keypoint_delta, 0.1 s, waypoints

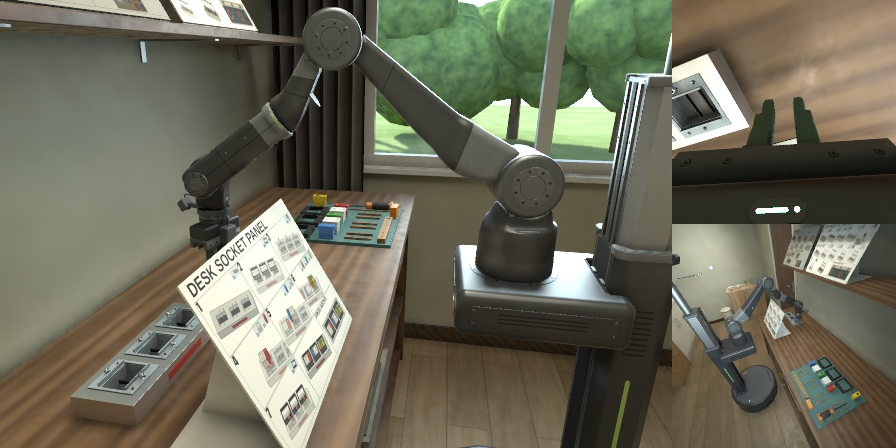R -260 453 1014, -1 100 0, 45 0 89, 20. Base. Camera 541, 0 32 95, 100 0 0

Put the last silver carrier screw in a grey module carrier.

R541497549496499503504499499 B500500500
